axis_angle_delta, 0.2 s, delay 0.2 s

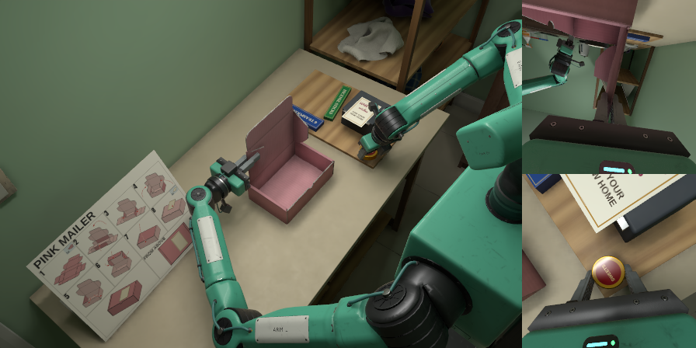R 505 -311 27, 30 -10 -95, -33 -94 0, 56. L 678 28 179, 2 -100 0, 100 2 0, 7. Base. Camera 11 596 1253, 45 -40 -80, -72 -69 -6

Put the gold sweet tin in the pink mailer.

right position: 0.0 -0.1 3.2; rotation: -0.06 0.99 -0.12 0.1; gripper: 4.6
left position: 0.0 0.0 -0.1; rotation: 0.54 0.83 -0.14 0.2; gripper: 0.0
base: 0.0 0.0 0.0
